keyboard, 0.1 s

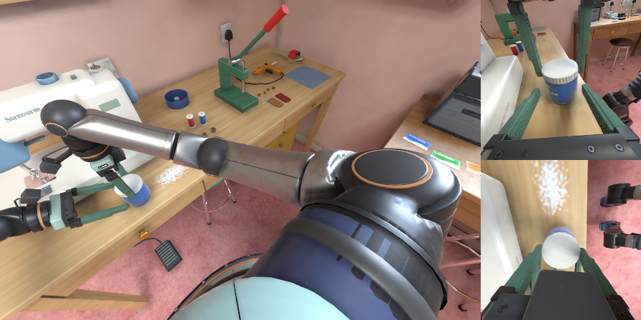R -317 444 268, 1 100 -1, 56 -2 -83, 68. L -349 474 248, 77 36 52, 56 0 -83, 80. Camera 1283, 0 78 62, 100 0 0

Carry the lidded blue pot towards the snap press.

R> x10 L> a14 r10 s9
